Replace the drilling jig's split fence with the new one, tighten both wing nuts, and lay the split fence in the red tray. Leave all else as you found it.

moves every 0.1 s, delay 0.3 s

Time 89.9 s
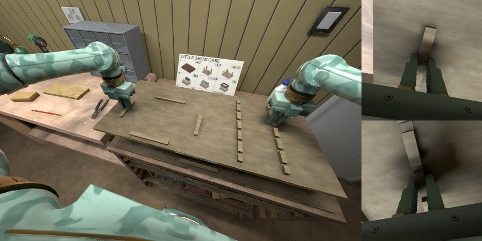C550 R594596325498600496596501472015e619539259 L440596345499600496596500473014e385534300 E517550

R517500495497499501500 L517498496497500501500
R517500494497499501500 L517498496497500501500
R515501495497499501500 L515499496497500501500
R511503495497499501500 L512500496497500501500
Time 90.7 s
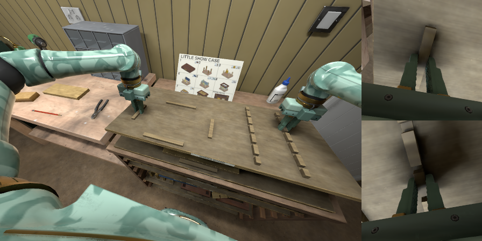C550 R606603323494599486596501471015e619542258 L452599344495599486596500472014e396534310 E517550

R500501498 L500501499
R500499498 L500500498
R499497498500499500500 L499498498
hold
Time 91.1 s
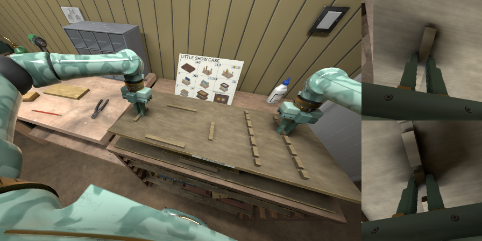C550 R606607322494598484596501471015e618544259 L453603343495598483596500472014e398535311 E517550

hold
R499499498 L499499498
R499501498 L499500498
hold
hold
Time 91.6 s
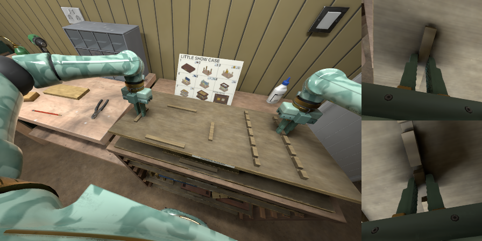C550 R606607323494598484596501471015e618544260 L453603344495598483596500472014e398536311 E517550

R500495500501499501500 L500496500500500500500
hold
hold
hold
L499495498
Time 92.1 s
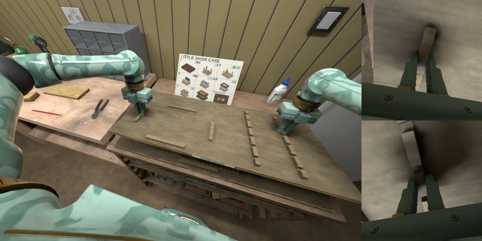C550 R607607323494598484596501471015e618544260 L453603344495598483596500472014e398536311 E517550

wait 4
L499495498
hold
hold
hold
R499498498500500500521 L499499498500500500521
hold
hold
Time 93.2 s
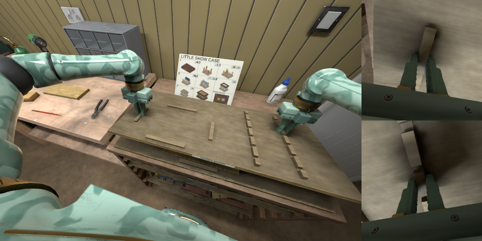C550 R606607323494598484596501472015e618544260 L453603344495598483596500473014e398535311 E517550

hold
hold
R500496499501500499500 L500496500501500499500
R500490500503500498540 L500489501503500498540
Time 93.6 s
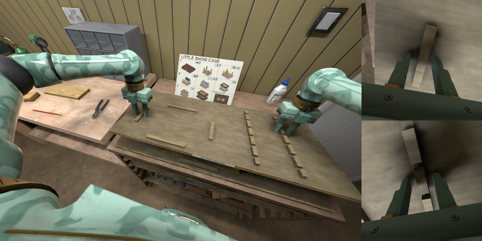C550 R607607323494598484596501471036e618544261 L453603344495598483596500473035e398536311 E517550

R500479500505500498540 L500478500505500498540
R499468498506500498532 L499468498506500498523
R498461492506500498500 L497461492506500498500
R496458486506500498500 L496458486506500498500
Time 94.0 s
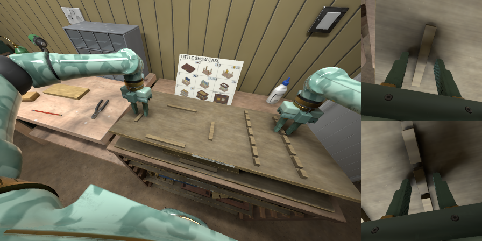C550 R607604323496599487596500472063e619542258 L453600344497599486596499472072e396534310 E517550

R495462485505500499500 L495462484506500499500
R496469487505500499500 L496469486505500499500
R498480492503500499500 L497481492503500499500
R499491496 L499492497
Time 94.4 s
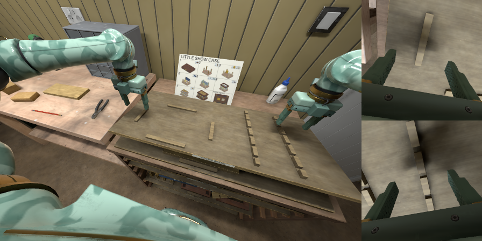C550 R605588319499600496596500472080e625534251 L452584341500600496596499472080e390528304 E517550

R499499499500500500500
hold
hold
hold
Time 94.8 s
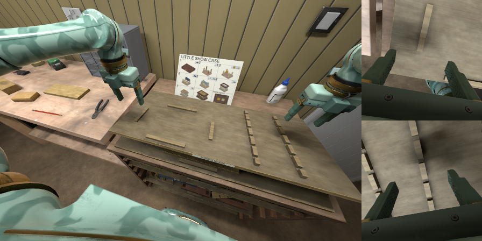C550 R605581317500600500596500472080e626532248 L451577338501600500596499472080e388526302 E517550

L499499499
L500499498
hold
L500499499
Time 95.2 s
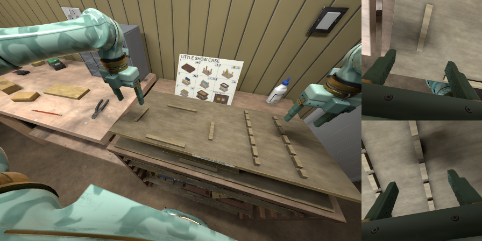C550 R605581317500600500596500472080e626532248 L451577338501600499596499472080e388526302 E517550

hold
R500499500
hold
hold
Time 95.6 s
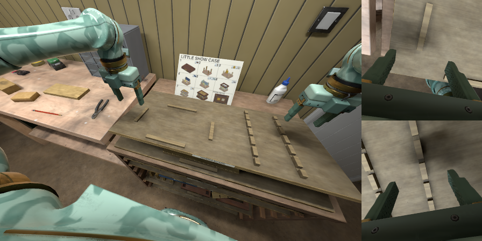C550 R605581317500600500596500472080e626532248 L451577337501600499596499472080e388526302 E517550

hold
hold
hold
hold
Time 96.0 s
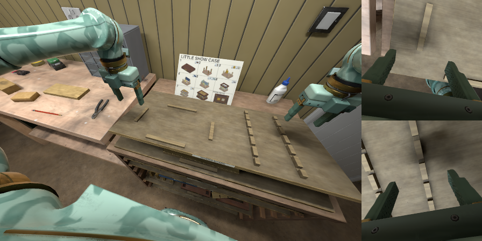C550 R605581317500600500596500472080e626532248 L451577337501600499596499472080e388526302 E517550

hold
hold
hold
hold
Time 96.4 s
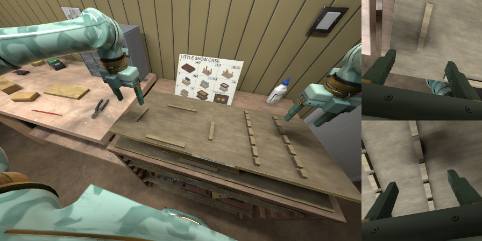C550 R605581317500600500596500472080e626532248 L451577337501600499596499472080e388526302 E517550

done
